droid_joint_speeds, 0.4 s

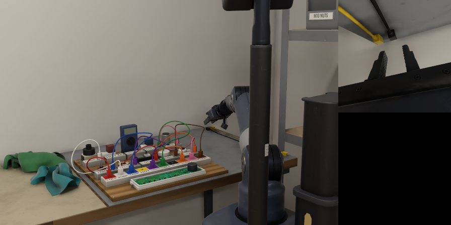R joints 37 72 27 43 38 125, 776 -418 47, 82 -9 -57, 10 99 0, 34. Torso joints 424. Base. Camera -724 911 547, 79 -57 -22, -59 -81 -3

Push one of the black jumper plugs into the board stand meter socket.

[-0.01, 0.01, 0.03, 0.02, -0.03, -0.02, 0.79, 0.000, 0.000, 0.000, 0.000]
